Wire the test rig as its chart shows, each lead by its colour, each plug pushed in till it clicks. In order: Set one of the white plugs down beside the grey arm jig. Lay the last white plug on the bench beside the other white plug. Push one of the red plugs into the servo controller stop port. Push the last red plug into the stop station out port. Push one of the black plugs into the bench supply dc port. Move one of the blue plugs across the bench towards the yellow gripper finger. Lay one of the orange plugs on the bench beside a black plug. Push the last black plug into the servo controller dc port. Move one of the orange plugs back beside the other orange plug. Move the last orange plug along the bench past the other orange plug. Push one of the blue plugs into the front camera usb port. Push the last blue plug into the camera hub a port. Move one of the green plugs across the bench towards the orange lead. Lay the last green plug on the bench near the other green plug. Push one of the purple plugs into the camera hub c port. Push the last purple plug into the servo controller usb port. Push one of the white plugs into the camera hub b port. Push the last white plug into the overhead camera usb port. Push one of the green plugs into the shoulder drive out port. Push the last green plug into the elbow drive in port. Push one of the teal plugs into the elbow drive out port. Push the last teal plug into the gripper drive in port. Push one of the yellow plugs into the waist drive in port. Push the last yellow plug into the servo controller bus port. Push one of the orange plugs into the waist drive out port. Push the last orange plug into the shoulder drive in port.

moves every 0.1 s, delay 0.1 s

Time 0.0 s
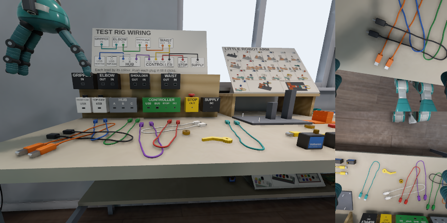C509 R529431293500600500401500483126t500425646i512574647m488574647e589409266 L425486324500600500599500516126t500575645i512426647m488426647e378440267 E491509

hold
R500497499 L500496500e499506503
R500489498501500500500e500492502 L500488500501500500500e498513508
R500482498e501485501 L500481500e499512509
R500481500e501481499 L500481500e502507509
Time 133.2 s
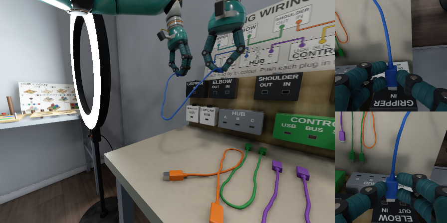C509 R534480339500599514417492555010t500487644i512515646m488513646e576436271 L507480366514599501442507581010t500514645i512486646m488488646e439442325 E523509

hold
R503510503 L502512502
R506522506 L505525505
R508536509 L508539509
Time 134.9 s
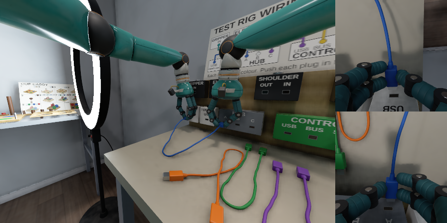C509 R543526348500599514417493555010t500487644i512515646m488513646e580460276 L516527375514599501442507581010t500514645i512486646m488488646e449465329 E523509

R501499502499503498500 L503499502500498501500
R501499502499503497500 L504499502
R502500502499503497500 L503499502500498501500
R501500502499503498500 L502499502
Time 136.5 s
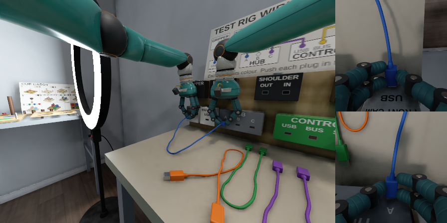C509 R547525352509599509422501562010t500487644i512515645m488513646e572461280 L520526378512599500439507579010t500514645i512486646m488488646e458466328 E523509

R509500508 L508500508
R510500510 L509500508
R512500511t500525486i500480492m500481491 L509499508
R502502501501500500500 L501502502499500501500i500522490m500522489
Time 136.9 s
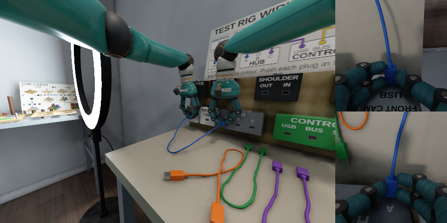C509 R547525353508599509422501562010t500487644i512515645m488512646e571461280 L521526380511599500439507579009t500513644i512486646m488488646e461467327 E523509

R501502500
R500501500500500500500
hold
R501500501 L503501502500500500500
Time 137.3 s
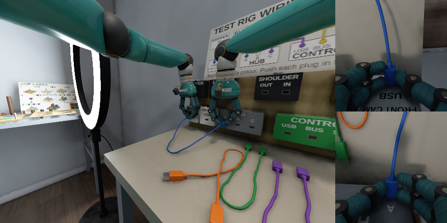C509 R547525353508599509422500562010t500487644i512515646m488513646e572461280 L520527379511599500439507579009t500513644i512485646m488487646e460466327 E523509

hold
R501500500t500515493i500487495m500488495 L502501502t500484493i500514495m500514495
R501500500501500499500t500503499i500498499m500498499 L501502503t500497499i500503499m500502499
R498498498t500499500i500501500m500501500 L499500501t500501500i500499500m500499500
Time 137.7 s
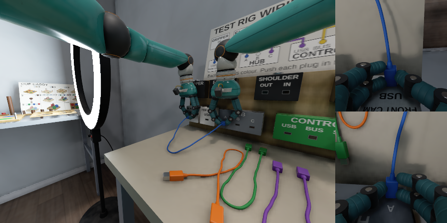C509 R547525353508599510422501562010t500487644i512515646m488513646e572461279 L520527379511599500439507579009t500513644i512485646m488487646e460466327 E523509

R494491494t500497500i500502500m500502500 L494493496t500503500i500498500m500498500
R492481490 L492485491i500498500m500498500
R496467487i500501500 L496478487
R504462484t500498500i500501500m500502500 L505481482t500502501i500499500m500497500
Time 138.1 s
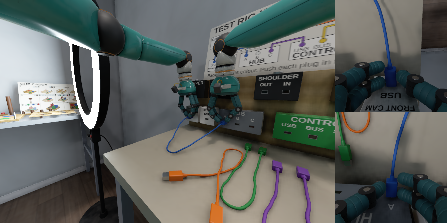C509 R545521350509599510422501562015t500484644i512516646m488515646e574458278 L518523377511599500439507579014t500516644i512483647m488485647e454464328 E523509

R515467479499500501500t500498501m500503501e524477484 L517491476500499501500t500503501
R523478474t500497501i500501501e533481480 L526498471501498501500
R528489469500500501500e538489477 L532500466
R529497467m500501500 L533500464501498500500
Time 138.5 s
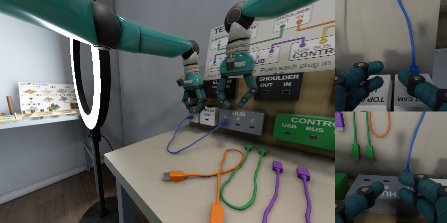C509 R550507341509599510421500562018t500482645i512517646m488517647e584449271 L524518367511599502438506578019t500518645i512482647m488482647e454461328 E523509

R530500467499500501500 L533500464501498500500t500501500
R529501468e533496470 L533501464500498501500e522494493
R530500468499500501500e531496468 L534500464501498501500
R529500467e529498467 L533500464501498500500
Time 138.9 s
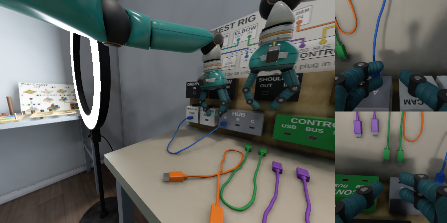C509 R562507328508599511421499562020t500481645i512518647m488518647e601447259 L537519353510599503436504577020t500519645i512482647m488482647e462459326 E523509

R529500467499500501500e527498465 L532500464501498500500
R526500471 L529500468
R520500478500500501500 L523500475501499500500
R513500487 L514500485
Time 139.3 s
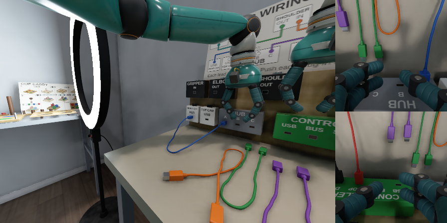C509 R576506313506599511421498562020t500481645i512518647m488518647e612446244 L553518336509599505434502575020t500519645i512482647m488482647e474457321 E523509

R506500494 L506500493
L501500499
hold
hold
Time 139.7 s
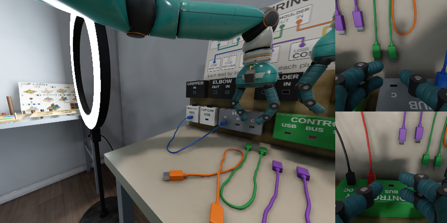C509 R579506309506599511421498562020t500481645i512518647m488518647e615446239 L557518332509599506433502574020t500519645i512482647m488482647e477457319 E523509

L499511499500499500500
L498522499500498500500
L499529499
L499531499
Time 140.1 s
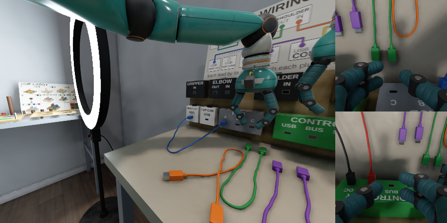C509 R579506309506599511421498562020t500481645i512518647m488518647e615446240 L556523332509599506432502574020t500519645i512482647m488482647e477460320 E523509

L500531500
L500529500e502513500
L500522500e502507499
L500512500e501506500
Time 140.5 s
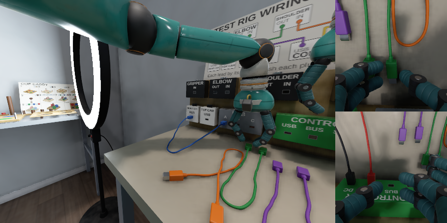C509 R579506309506599511421498562020t500481645i512518647m488518647e615446240 L556535331509599506432502573020t500519645i512482647m488482647e477467320 E523509

L500505500e500504500
L500503500i500499500
hold
hold
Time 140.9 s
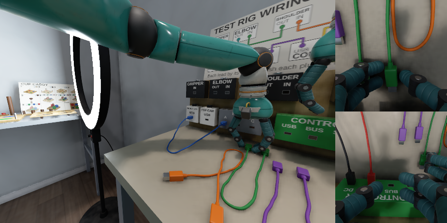C509 R579506309506599511421498562020t500481645i512518647m488518647e615446239 L556540331509599506432502573020t500519645i512483646m488482647e477469320 E523509

Lt500497501i500503501m500505500
Lt500496501m500506500
Lt500495500i500504500
Lt500494500i500505500m500505500
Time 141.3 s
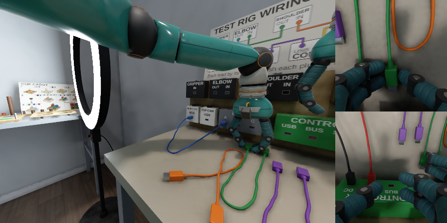C509 R579507309506599511421498562020t500481645i512518647m488518647e615446240 L556540331509599506432502573015t500517646i512483647m488486647e477469320 E523509

Lt500499500i500506500m500501500
Lt500494498i500504499m500505498
Lt500483492i500512495m500513494
Lt500474486i500519491m500520490
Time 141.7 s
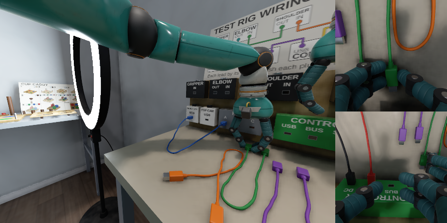C509 R579507309506599511421498562020t500481645i512518647m488518647e615446240 L556540331510599506432502573012t500516646i512485647m488487647e477468320 E523509

L499501501t500473485i500520491m500521490
R499500501 L498493500t500473484i500521490m500522489
R498501502 L497482500t500473485
R494503506 L492471501t500478489i500517493m500518492
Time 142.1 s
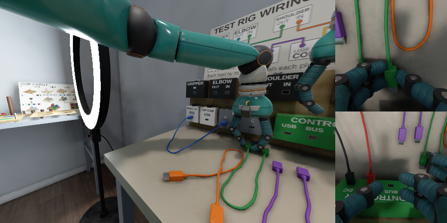C509 R579507309506599511421498562020t500481645i512518647m488518647e615446240 L556539331509599506432502573009t500513645i512486646m488488646e477468320 E523509

R488507511 L484465502t500482491i500515494m500516493
R483510516499500500500 L476463503e476475508
R479512520 L470467504t500480490i500516493m500518492
R475514523 L466477504t500481491i500515494m500516493
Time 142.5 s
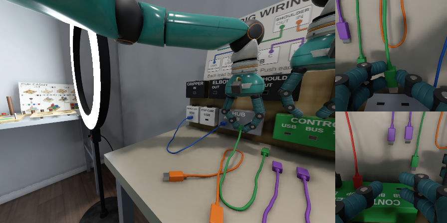C509 R573510315506599510421498562020t500481645i512518647m488518647e612448246 L548523332510599507432502573009t500513645i512486646m488488646e469460323 E523509

R474516523500501500500 L465488504t500478489i500517492m500519491
R479513520 L471495503t500479490i500516493m500518492
R486509514e487502515 L480499502t500481491i500515494m500516493
R493504507 L490500501e491496501
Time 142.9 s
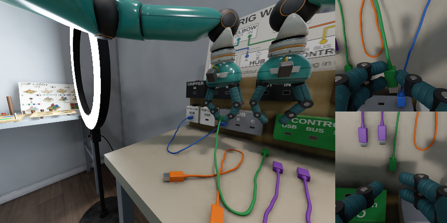C509 R563516324506599509422499562020t500481645i512518647m488518647e604451257 L534518334510599506432502573009t500513645i512486646m488488646e455455327 E523509

L497500500499500501500e498498500
R500499500 Le500498499
hold
hold
